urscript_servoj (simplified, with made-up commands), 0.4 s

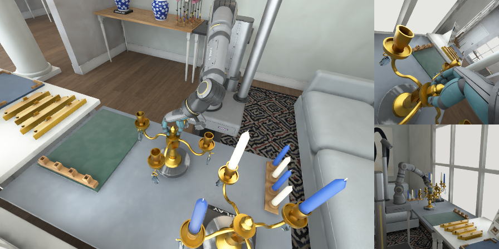R joints 16 4 25 118 -43 67 113, 414 -52 190, 0 0 -100, 12 -99 0, 19, tips 9 24 104, 20 55 105, 5 56 105. Torso joints 494. Base. Camera 812 114 656, -69 -20 -70, -34 94 7
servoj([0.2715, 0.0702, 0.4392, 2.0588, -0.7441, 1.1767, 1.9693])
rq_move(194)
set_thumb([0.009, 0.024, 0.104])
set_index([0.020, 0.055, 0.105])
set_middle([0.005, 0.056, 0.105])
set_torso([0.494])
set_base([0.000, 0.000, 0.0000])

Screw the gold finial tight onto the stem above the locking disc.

servoj([0.2535, 0.1527, 0.4318, 1.9642, -0.7036, 1.3169, 2.1173])
rq_move(242)
set_thumb([0.018, 0.045, 0.096])
set_index([0.018, 0.046, 0.102])
set_middle([0.005, 0.044, 0.100])
